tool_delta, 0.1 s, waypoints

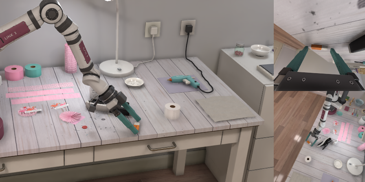R 45 871 1443, 69 72 -7, 10 0 99, 80. Camera 889, 2 45 89, 100 -5 0

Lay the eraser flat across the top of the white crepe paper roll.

R500500499
